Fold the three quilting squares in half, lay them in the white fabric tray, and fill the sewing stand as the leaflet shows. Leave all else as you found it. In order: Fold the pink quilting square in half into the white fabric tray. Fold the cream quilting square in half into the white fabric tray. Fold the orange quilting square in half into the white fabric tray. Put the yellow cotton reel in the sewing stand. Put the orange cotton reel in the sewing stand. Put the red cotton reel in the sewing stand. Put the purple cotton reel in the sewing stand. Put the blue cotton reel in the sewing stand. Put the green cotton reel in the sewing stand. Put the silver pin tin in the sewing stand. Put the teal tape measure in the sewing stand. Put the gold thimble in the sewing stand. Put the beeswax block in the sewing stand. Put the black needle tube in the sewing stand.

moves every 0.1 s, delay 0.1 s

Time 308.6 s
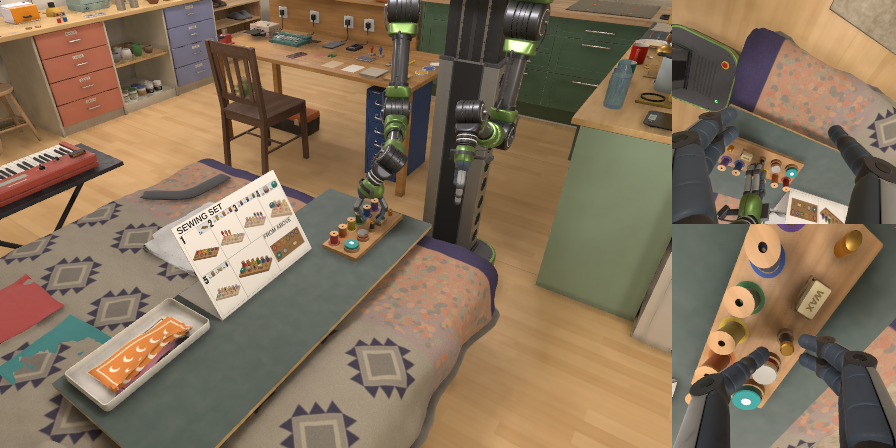C534 R529741614503600498600497501031t500475645i512524647m488523646e557679700 L593697583499600499475499403100t500559646i512442646m488442646e643684660

R501472500
R500475501
R500479501
R500485501
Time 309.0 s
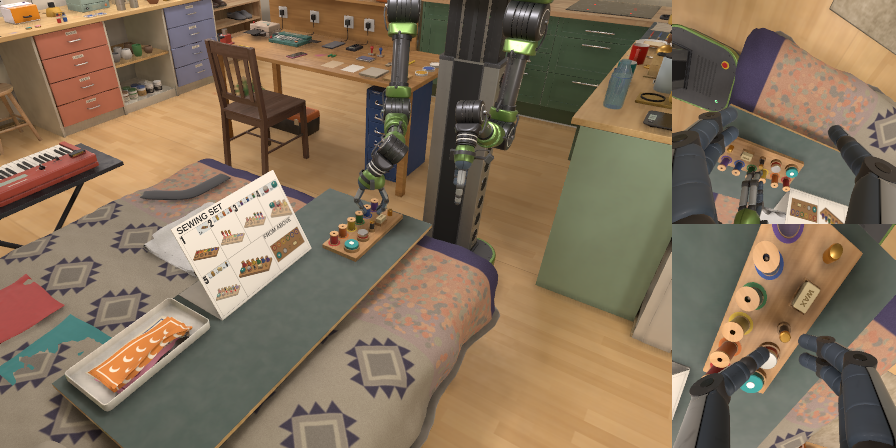C534 R529733614503600498600497501031t500475645i512524647m488523646e557679700 L593697583499600499475499403100t500559646i512442646m488442646e643684660

hold
hold
hold
hold
